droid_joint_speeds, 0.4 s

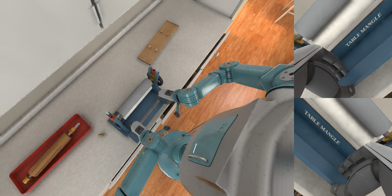R joints 32 31 -67 124 4 -92 71, 374 -97 52, 0 0 -100, 100 -1 0, 22, tips 15 27 124, 20 64 126, 4 65 125. L joints 49 39 -85 125 12 -86 85, 376 118 53, 0 0 -100, -100 1 0, 22, tips 15 -28 124, 21 -65 125, 5 -66 126. Torso joints 423. Base. Camera 289 176 801, 21 -29 -93, -79 -61 1

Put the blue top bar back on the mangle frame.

[0.39, -0.15, 0.31, 0.38, 0.44, -0.70, -0.14, 0.92, 0.000, 0.000, 0.000, 0.000, 0.000, 0.000, 0.000, 0.000, 0.000, 0.39, -0.01, 0.38, 0.40, 0.61, -0.52, -0.10, 0.92, 0.000, 0.000, 0.000, 0.000, 0.000, 0.000, 0.000, 0.000, 0.000, 0.002, 0.000, 0.000, 0.000]
